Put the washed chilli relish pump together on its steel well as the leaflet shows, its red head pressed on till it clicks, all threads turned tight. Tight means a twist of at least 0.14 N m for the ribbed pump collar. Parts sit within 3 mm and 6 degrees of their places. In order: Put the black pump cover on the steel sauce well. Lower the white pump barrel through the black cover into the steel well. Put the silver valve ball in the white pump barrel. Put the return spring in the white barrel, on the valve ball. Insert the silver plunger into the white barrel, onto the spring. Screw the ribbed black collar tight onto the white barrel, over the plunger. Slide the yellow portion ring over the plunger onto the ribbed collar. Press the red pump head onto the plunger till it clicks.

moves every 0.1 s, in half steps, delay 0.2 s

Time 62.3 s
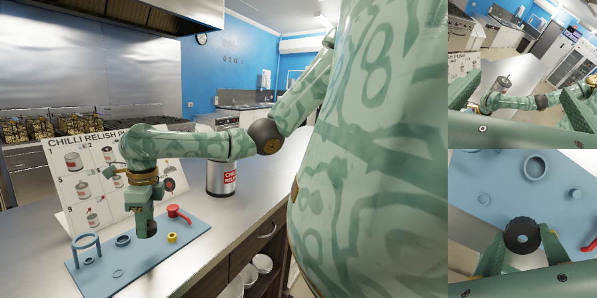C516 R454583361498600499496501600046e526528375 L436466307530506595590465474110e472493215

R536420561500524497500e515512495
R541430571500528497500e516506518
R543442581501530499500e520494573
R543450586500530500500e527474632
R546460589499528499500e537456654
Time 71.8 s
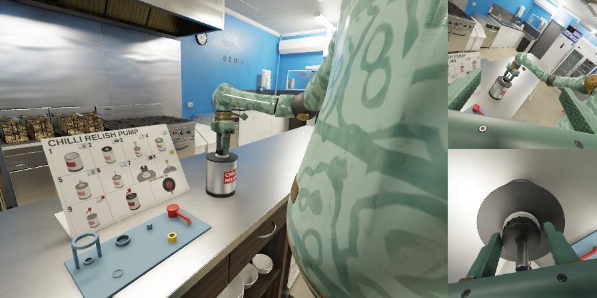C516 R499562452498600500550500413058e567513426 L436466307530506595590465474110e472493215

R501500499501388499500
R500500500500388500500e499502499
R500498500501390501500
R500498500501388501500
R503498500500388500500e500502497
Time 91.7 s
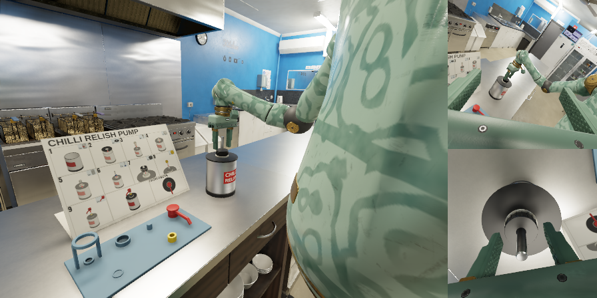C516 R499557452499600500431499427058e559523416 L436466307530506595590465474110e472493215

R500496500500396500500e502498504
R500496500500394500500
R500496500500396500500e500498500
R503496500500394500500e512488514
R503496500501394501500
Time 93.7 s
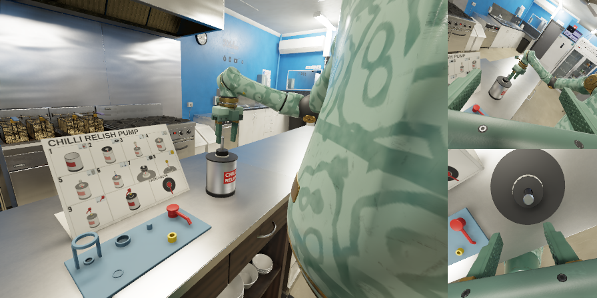C516 R502549440496600502580502560058e572514425 L437466307530506595590465474110e472493215

R455542417509472519500e493560428
R456542418512474519500e498550432
R459546418512474519500e503542438
R457546417509474519500e507532446
R456548418509474519500e507524454
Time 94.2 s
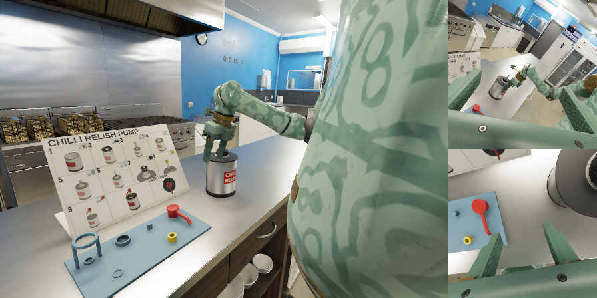C516 R490560417475596509560507580058e571530408 L436466307530506595590465474110e472493215

R457548419511474518497e507518463
R460550422512474519500e509514470
R462550424511474521500e509512476
R462550424511472521500e505510480
R462552424511472521500e499508480
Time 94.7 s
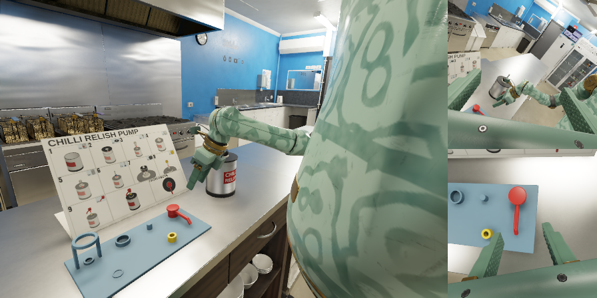C516 R478573395457590511537507593055e572536396 L436466307530506595590465474110e472493215

R462554426511472521500e496508480
R466552433509474519500e492506482
R475540447506480514500
R485524467505488510500
R494514486
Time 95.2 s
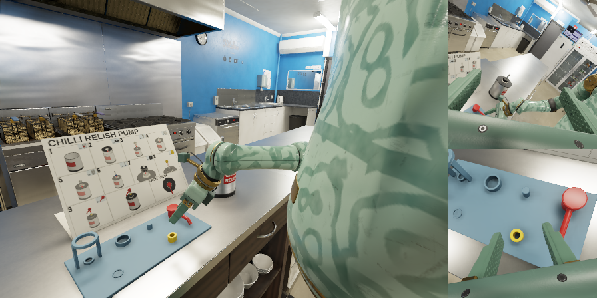C516 R468587376440580506513502599055e571539390 L436466307530506595590465474110e472493215

hold
hold
hold
hold
R497510500500498500487
R493522502499498499500
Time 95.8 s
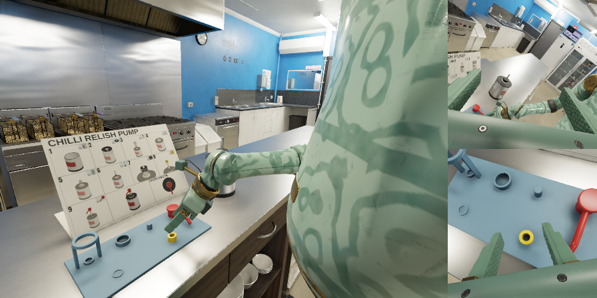C516 R466589373437578506509500600055e570539389 L436466307530506595590465474110e472493215

R492538503
R492548503
R493540502
R499524499
R503512500
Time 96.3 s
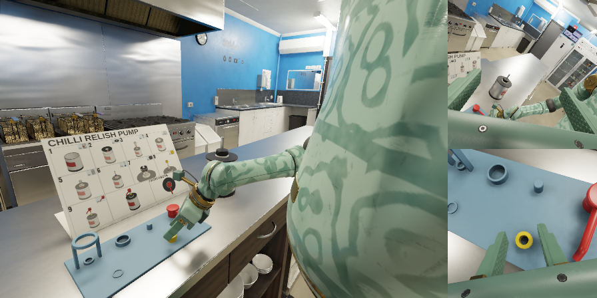C516 R464598373438578505509501600042e567539389 L436466307530506595590465474110e472493215

R501508501
hold
R500500500
R500498500499500499460
R501500499499500499460
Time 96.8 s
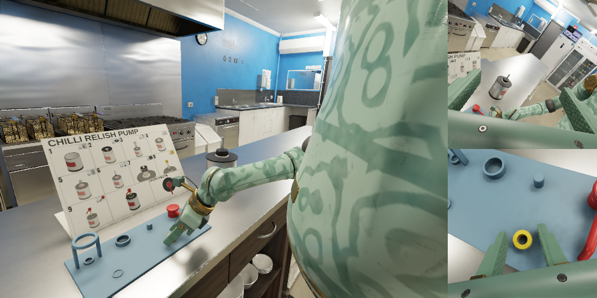C516 R464601373438578504509501600042e566539388 L436466307530506595590465474110e472493215

R500500500500500500460
hold
R501498501
R501482501
R501462501e509500503
R503432503e513498507
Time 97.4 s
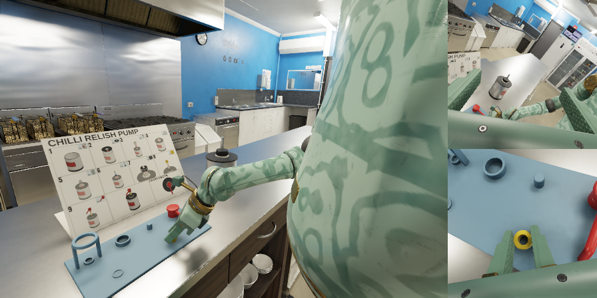C516 R464601373438578504509502600023e566539388 L436466307530506595590465474110e472493215

R504408507e513496515
R506396517e512492525
R512398528500502500500e510490528
R517400540500510500500e512490525
R525406553500518500500e512494517
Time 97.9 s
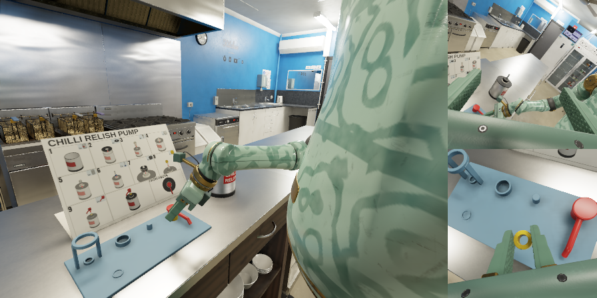C516 R465582375438578504508501600023e569538392 L436466307530506595590465474110e472493215

R531414567500526500500e515496511
R537424575499530499500e516496509
R541434585500532500500e519492512
R544444590501532499500e520490516
R546454595501532499500e522490518
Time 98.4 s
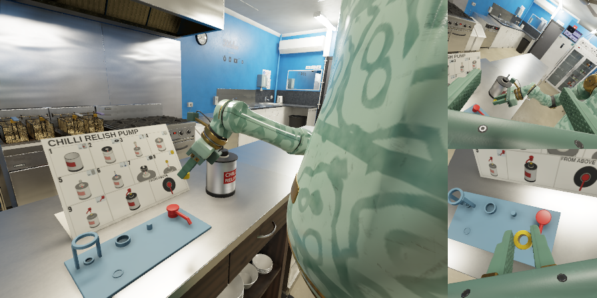C516 R473558390439578514525502597023e573536396 L436466307530506595590465474110e472493215

R549458597499532499500e523488519
R550464599499532499500e525488520
R550468601501532499500e525486520
R552476603501532499500e526486519
R555480603500532500500e525484517
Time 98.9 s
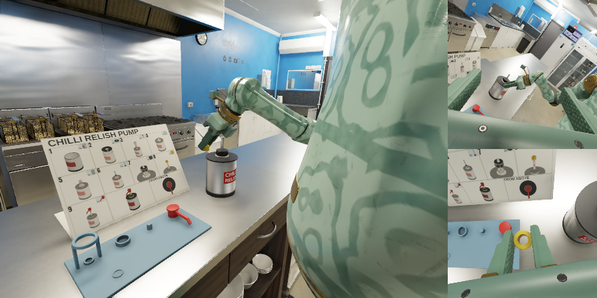C516 R485545415446579530551503586023e580533402 L436466307530506595590465474110e472493215

R553486601500532500500e525486515
R550492593501530499500e520488513
R539496572501522499500e513490509
R527498550501514499500e509494505
R512500522500508500500e503498503
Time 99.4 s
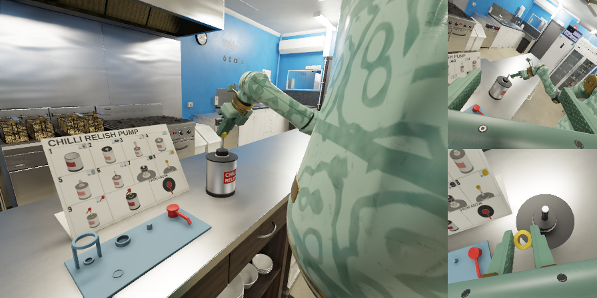C516 R499540441457579543573502568023e587529406 L436466307530506595590465474110e472493215

R504500507
hold
hold
R490500510
R480502522
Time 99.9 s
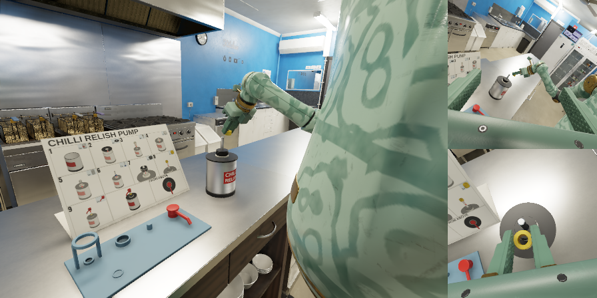C516 R503540448460579547578502563023e588529407 L436466307530506595590465474110e472493215

R474508528
R475514526
R486516515
R497518503
R501528499e507508487
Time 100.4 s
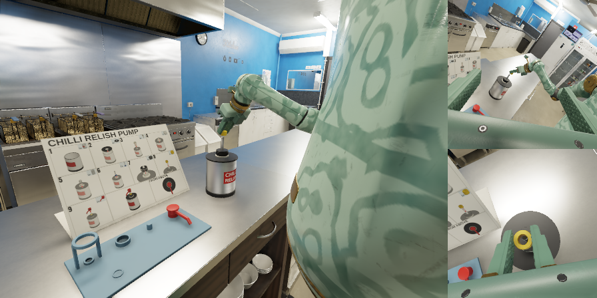C516 R498542453460579546578502563023e584527410 L436466307530506595590465474110e472493215

R500540500e507510484
R499550501e508508486
R499552501e509506487
R500540500e507506490
R501524499e504504493
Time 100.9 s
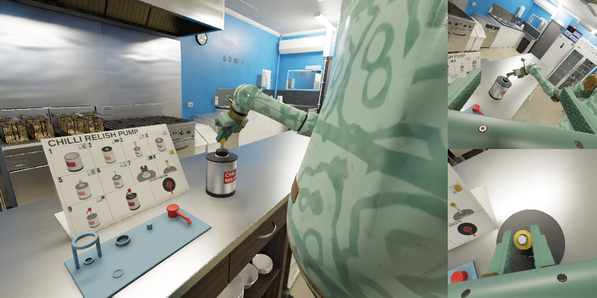C516 R497551454460579546578502563023e585529408 L436466307530506595590465474110e472493215

R501510499
hold
hold
R501504501499498499513
hold
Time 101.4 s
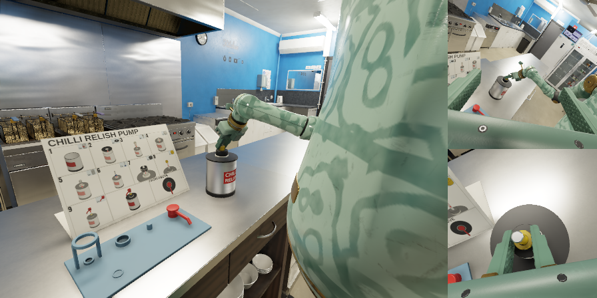C516 R497557454460579547578502563023e586530406 L436466307530506595590465474110e472493215

hold
R500498500
R501496499
R507488490
R516480480
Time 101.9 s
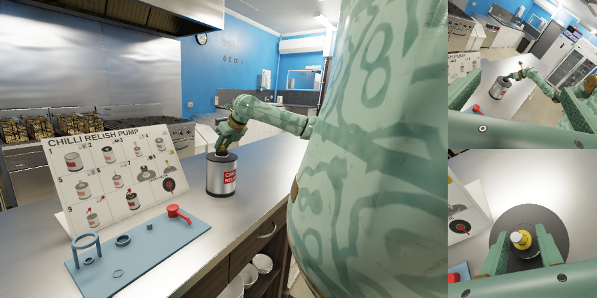C516 R497557454460579546577502564036e586529406 L436466307530506595590465474110e472493215

R525470461
R523466445
R498488432500496500500e500518470
R463516425501490501500e479524467
R441534426501488501500
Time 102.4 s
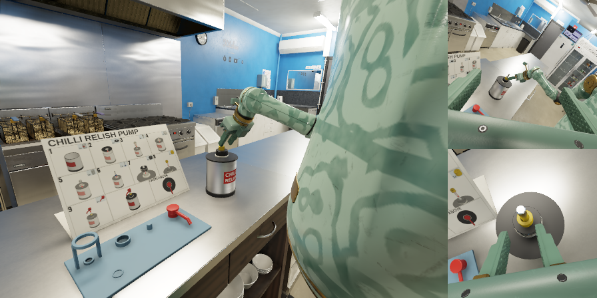C516 R501551445460579546577502564036e590530404 L437466307530506595590465474110e472493215

R432542432500488500500
R434548436500488500500
R435550434501488501524
R437550436501488501500e456516470
R437552439501488501500
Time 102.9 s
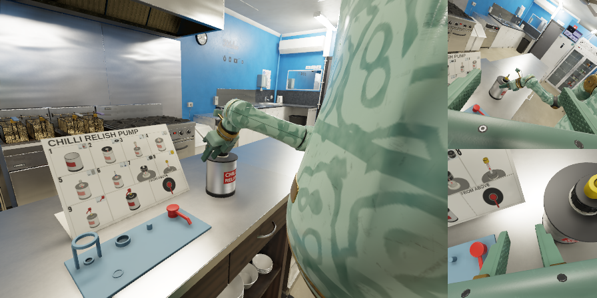C516 R485562426455579542570501572036e581536397 L436466307530506595590465474110e472493215

R437556439501488501500
R440558441501488501500
R441558443500488503500
R447556445499488501500
R462542459500490500500
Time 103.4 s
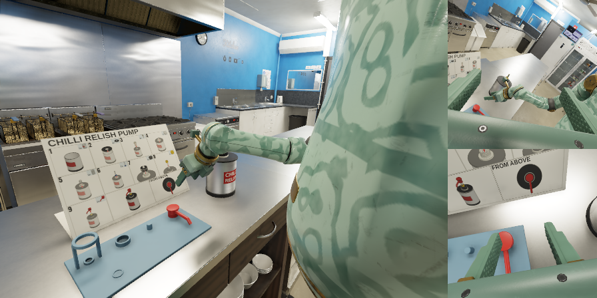C516 R468577410450578539562501579060e569539390 L436466307530506595590465474110e472493215

R475526474
R488512489
R498504496499498501500
hold
hold
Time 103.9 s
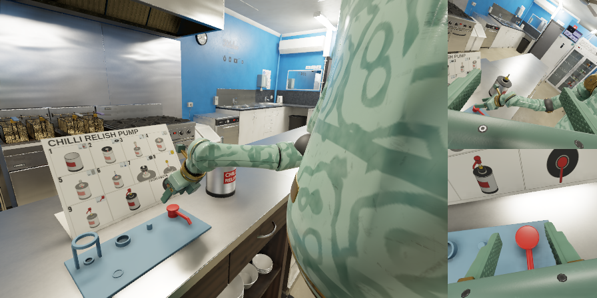C516 R460585402448577536558501582060e560539387 L436466307530506595590465474110e472493215

R499510504
R496524507500502500500
R496542507
R497552506499502499500
R499544504e491502492
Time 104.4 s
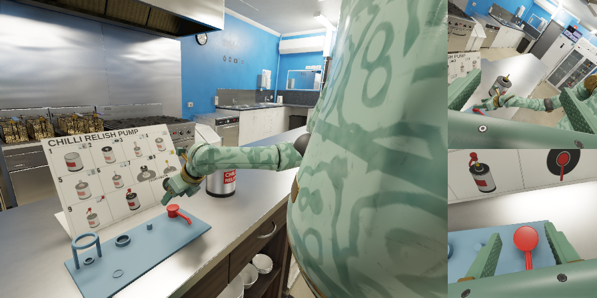C516 R459589403448577536558501582060e560539387 L436466307530506595590465474110e472493215

R501528501
R503514500
R501508501
hold
R500500500
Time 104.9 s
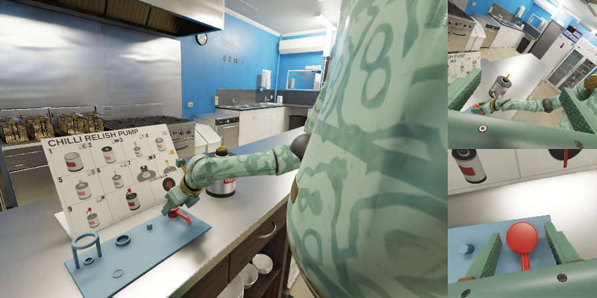C516 R459598404448578536558501581060e558539386 L436466307530506595590465474110e472493215

R500500500499500501460
R501500499499500501460
R501498499500500500460
R500498500500500500490
R500496500500500500490
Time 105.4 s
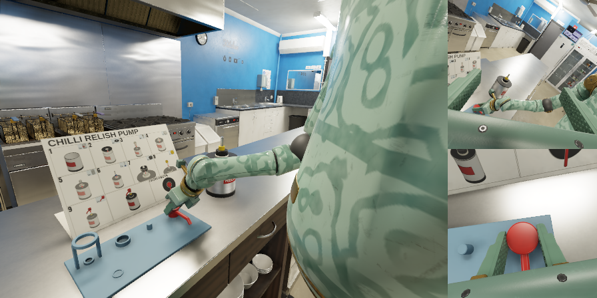C516 R459598404448578535558502581040e558539386 L436466307530506595590465474110e472493215

R501486501500500500490
R501470501
R501448501
R501430501
R504414504
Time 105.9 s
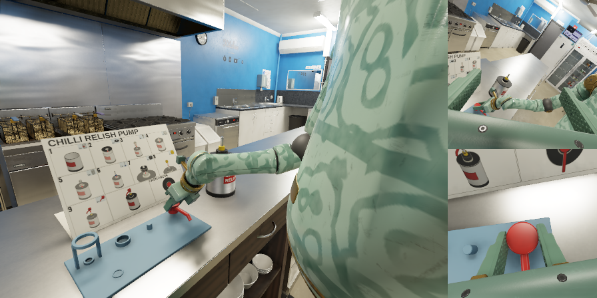C516 R459594404448578535558502581040e559539387 L436466307530506595590465474110e472493215

R510406510
R518402516e509500503
R523404522
R532410530
R540416540
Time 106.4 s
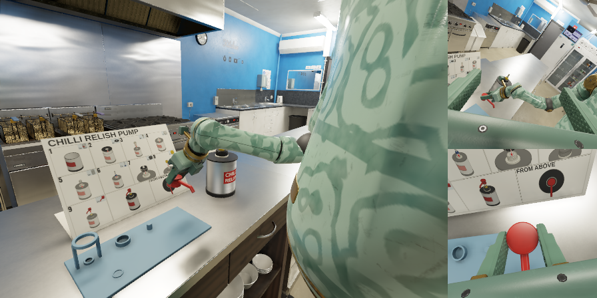C516 R461572406448578535558502582040e562539389 L436466307530506595590465474110e472493215

R548426548
R554434553e529492522
R562442557e536490526
R564450560e542488531
R569458564499500499500e549484535
